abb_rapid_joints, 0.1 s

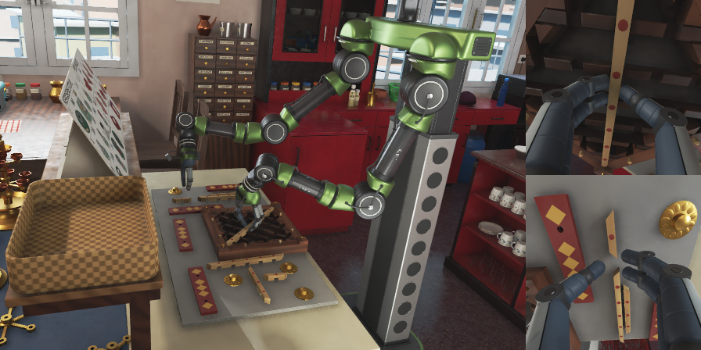R joints 13 40 57 40 -104 84, 683 -289 89, 0 0 -100, 0 -100 0, 19, tips 0 -18 145, 12 18 147, -12 17 147. L joints -22 10 99 15 -77 159, 521 13 57, -9 3 -100, 71 -70 -8, 10, tips 0 15 145, 12 -12 147, -12 -12 146. Torso joints 588. Base. Camera 961 1331 808, -31 -87 -37, -95 31 8
T_ROB_R: MoveAbsJ [13.0,40.4,56.7,40.3,-103.8,84.5], vmax, fine, tool0;
T_ROB_R: g_MoveTo 18.9;
T_ROB_R: Set_thumb [0.0,-18.4,145.3];
T_ROB_R: Set_index [11.5,17.6,146.6];
T_ROB_R: Set_middle [-11.5,17.4,146.6];
T_ROB_L: MoveAbsJ [-21.8,10.2,99.3,15.3,-77.2,158.8], vmax, fine, tool0;
T_ROB_L: g_MoveTo 9.6;
T_ROB_L: Set_thumb [0.0,14.6,145.2];
T_ROB_L: Set_index [11.5,-11.9,146.8];
T_ROB_L: Set_middle [-11.5,-12.3,146.5];
Set_torso [588.2];
Set_base [0.0,0.0,0.0];

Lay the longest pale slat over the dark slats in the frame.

T_ROB_R: g_MoveTo 18.6;
T_ROB_R: Set_thumb [0.0,-18.5,145.3];
T_ROB_R: Set_index [11.5,17.2,146.5];
T_ROB_R: Set_middle [-11.5,17.1,146.5];
T_ROB_L: MoveAbsJ [-21.8,10.4,99.7,15.2,-77.7,159.1], vmax, fine, tool0;
T_ROB_L: g_MoveTo 14.6;
T_ROB_L: Set_thumb [0.0,17.1,145.2];
T_ROB_L: Set_index [11.5,-14.8,146.7];
T_ROB_L: Set_middle [-11.5,-15.3,146.4];
